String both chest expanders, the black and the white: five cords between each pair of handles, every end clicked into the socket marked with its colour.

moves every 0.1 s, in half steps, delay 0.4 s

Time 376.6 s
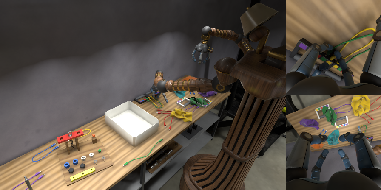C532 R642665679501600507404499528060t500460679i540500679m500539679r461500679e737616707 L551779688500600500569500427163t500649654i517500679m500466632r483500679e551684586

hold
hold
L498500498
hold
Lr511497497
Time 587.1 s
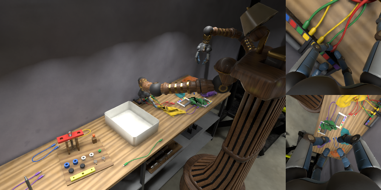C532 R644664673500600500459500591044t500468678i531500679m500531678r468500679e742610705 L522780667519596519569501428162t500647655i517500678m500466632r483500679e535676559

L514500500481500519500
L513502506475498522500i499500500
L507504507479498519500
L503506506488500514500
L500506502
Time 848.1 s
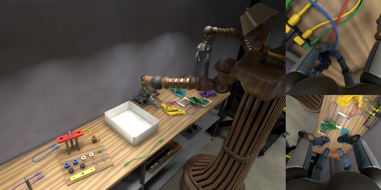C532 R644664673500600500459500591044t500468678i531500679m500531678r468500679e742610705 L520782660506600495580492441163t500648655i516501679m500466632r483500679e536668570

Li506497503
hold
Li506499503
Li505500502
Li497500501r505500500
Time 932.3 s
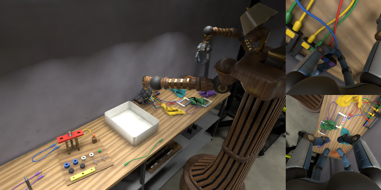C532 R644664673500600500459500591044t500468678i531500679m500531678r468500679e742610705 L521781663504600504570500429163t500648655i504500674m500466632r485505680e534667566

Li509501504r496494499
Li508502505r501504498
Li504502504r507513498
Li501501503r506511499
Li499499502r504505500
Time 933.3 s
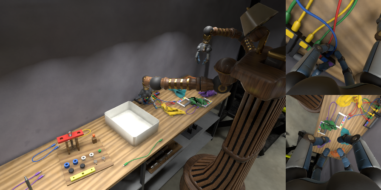C532 R644664673500600500459500591044t500468678i531500679m500531678r468500679e742610705 L521782663504600504570500429163t500648655i513502679m500466632r483501678e534667566

Li505497500
L502498498i506499501r501500500
L505498495i506502502
L507498493i505505503r501500500
L507498493i501507503r499500500
Li498504501r499500500
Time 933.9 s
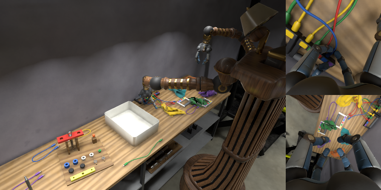C532 R644664673500600500459500591044t500468678i531500679m500531678r468500679e742610705 L521782663504600504570500429163t500648655i512497676m500466632r483500679e534667566

L504498497i497500500
Li498497499
hold
hold
Li500499500
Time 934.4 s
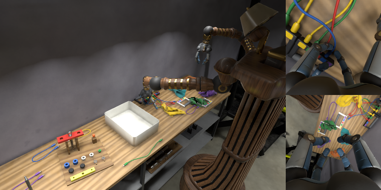C532 R644664673500600500459500591044t500468678i531500679m500531678r468500679e742610705 L522781662504600504570500429163t500648655i516503679m500466632r483500679e534667564

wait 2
L502486498
L504472497
L505450495e493472497
L509434491e489460494
L510424488e488454488
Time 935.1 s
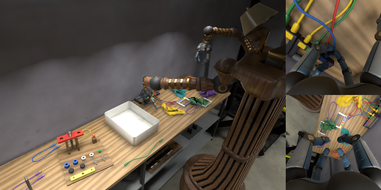C532 R644664673500600500459500591044t500468678i531500679m500531678r468500679e742610705 L522781662504600504570500429163t500648655i515500679m500466632r482500679e534667564

L510426488
L509442493500500498500
L507466493
L504484497
L502494500
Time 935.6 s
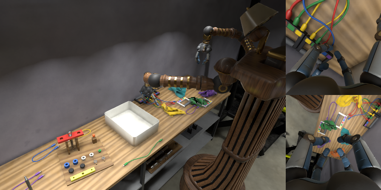C532 R644664673500600500459500591044t500468678i531500679m500531678r468500679e742610705 L524765660503600504570501429163t500648655i515500679m500466632r482500679e530655559

hold
hold
hold
hold
hold
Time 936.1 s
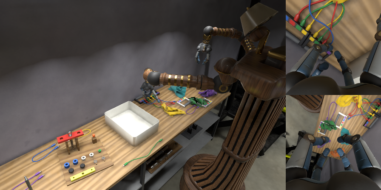C532 R644664673500600500459500591044t500468678i531500679m500531678r468500679e742610705 L525759659504600504570500429163t500648655i515500679m500466632r482500679e529653557

L510500502500508500500
L525502506500520502500
L544508514500536502500e508502529
L561512519500552502500
L572514524498562502500
L579516527498568502500e519512550
L581516526500568502500e522512553
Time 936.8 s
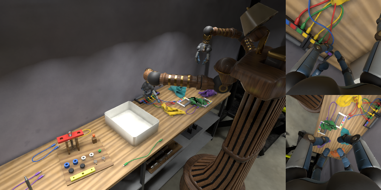C532 R644664673500600500459500591044t500468678i531500679m500531678r468500679e742610705 L527759660504600504565500424163t500648655i515500679m500466632r482500679e530653558

L581516526500568502500e524514553
L583516526500570502500e526514555
L583516526500570502500e526510553
L581514526501568504500
L581512526501568504500
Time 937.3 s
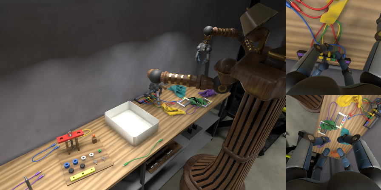C532 R644664674500600500459500591044t500468678i531500679m500531678r468500679e742610705 L547764667504600501511501401163t500648655i515500679m500466632r482500679e533655569

L581506526500568502500e532508552
L580504524500568502500e534502554
L576502523502564502500e531502546
L568500520502556500500e528504538
L546500513502540500500
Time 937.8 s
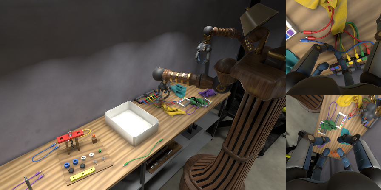C532 R644664674500600500459500591044t500468678i531500679m500531678r468500679e742610705 L569769675501600499446500416163t500648655i515500679m500466632r482500679e540657583

L529500508502524500500
L512500502500510500500
L504498499500502500500
hold
hold
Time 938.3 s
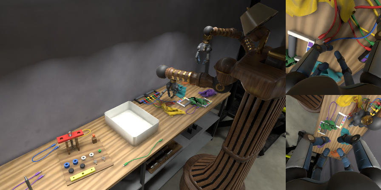C532 R644664674500600500459500591044t500468678i531500679m500531678r468500679e742610705 L588770681500600500409500458163t500648655i515500679m500466632r482500679e548656594

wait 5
L497498496
hold
hold
hold
Li505500500r498500500
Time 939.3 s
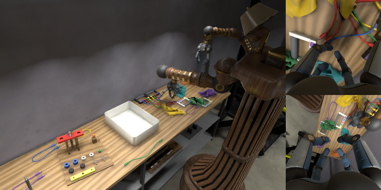C532 R644664674500600500459500591044t500468678i531500679m500531678r468500679e742610705 L589770682500600500407500462163t500648655i515500679m500466632r482500679e548657595

hold
hold
hold
hold
hold
hold
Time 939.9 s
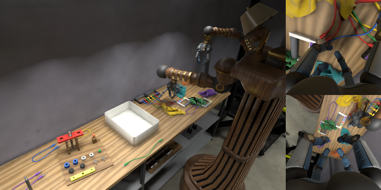C532 R644664674500600500459500591044t500468678i531500679m500531678r468500679e742610705 L589770681500600500407500462163t500648655i517500678m500466632r481500679e548657595

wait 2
L491504495500504500500
L479510493500508500500
L464516491500510500500
L454522491502512500500
L450524491502514500500e492512485
L454524491500512500500
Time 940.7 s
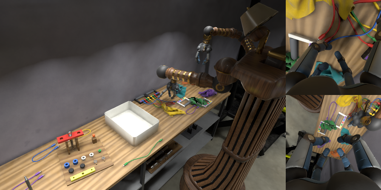C532 R644664674500600500459500591044t500468678i531500679m500531678r468500679e742610705 L588771681500600500407500464163t500648655i519500679m500466632r481500679e548657594

L473524494500508500500
L489526496
L502522498
L507514503500496502500
L513506506500492502500
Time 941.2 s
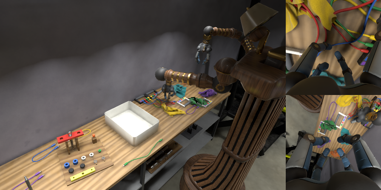C532 R644664673500600500459500591044t500468678i531500679m500531678r468500679e742610705 L576777679500600500403500475163t500648655i519500679m500466632r481500679e546660590

L520502509500490500500
L524498511500488500500
L524498511500488500500
L522498513502488500500e515502518
L520498513502490500500r499500500
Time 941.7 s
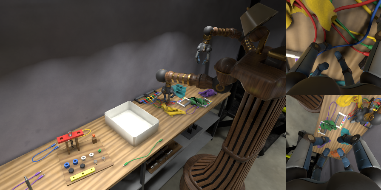C532 R644664674500600500459500591044t500468678i531500679m500531678r468500679e742610705 L577782680500600500404500472163t500648655i519500679m500466632r481500679e547664591

L520498513500490500500
L520498511500488500500
L520498513500488500500
L520498515500488500500
L518498513502488500500
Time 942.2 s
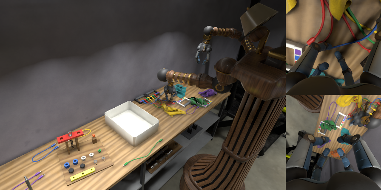C532 R644664674500600500459500591044t500468678i531500679m500531678r468500679e742610705 L583782684500600500408500461163t500648655i519500679m500466632r480500679e550665595

L518498513502490500500
L516498512500492500500
L513498508500492500500
hold
hold
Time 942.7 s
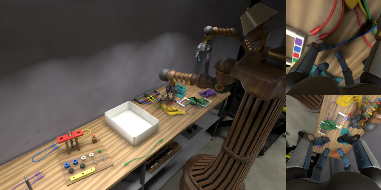C532 R644664674500600500459500591044t500468678i531500679m500531678r468500679e742610705 L588782689500600500413500451163t500648655i519500679m500466632r480500679e554666599

hold
hold
hold
hold
hold
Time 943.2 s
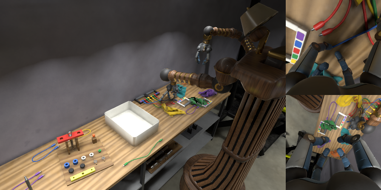C532 R644664674500600500459500591044t500468678i531500679m500531678r468500679e742610705 L590782691500600500415500447163t500648655i519500679m500466632r480500679e556667602

hold
hold
hold
L502488498e505494509
L502476498500502500500e501484506
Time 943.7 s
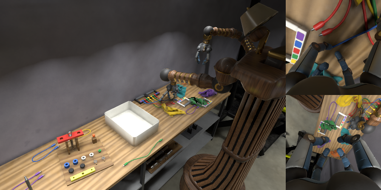C532 R644664674500600500459500591044t500468678i531500679m500531678r468500679e742610705 L590782691500600500415500447163t500648655i519500679m500466632r480500679e556667602

L508466499500510500500
L516462500500520500500
L526466500500530500500
L531476502500538500500
L533480503500542500500e515490518
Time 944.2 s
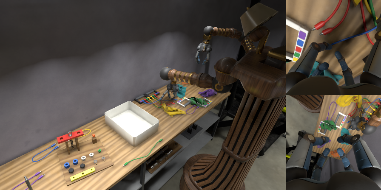C532 R644664674500600500459500591044t500468678i531500679m500531678r468500679e742610705 L591779691500600500414500449163t500648655i519500679m500466632r480500679e556665602

L531482504500540500500e515488518
L524486500500530500500
L518490497500520500500
L510492499500512500500
hold
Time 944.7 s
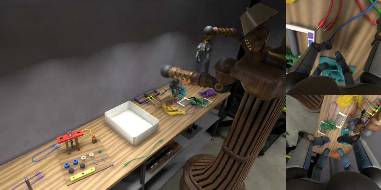C532 R644664674500600500459500591044t500468678i531500679m500531678r468500679e742610705 L598771692500600500402500480163t500648655i519500679m500466632r480500679e557660604

hold
hold
hold
hold
hold
L499502494500492500500
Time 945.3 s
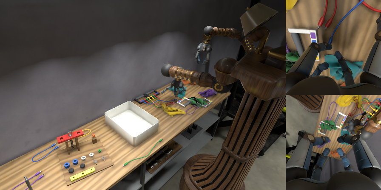C532 R644664674500600500459500591044t500468678i531500679m500531678r468500679e742610705 L602769692500600500400500493163t500648655i519500679m500466632r480500679e558658606

L499508490500482500500
L498514488500474500500
L496518484500466500500e499512496
L497520482502462500500e497510494
L497520482502460500500
L498520484500460500500
L496520484500464500500
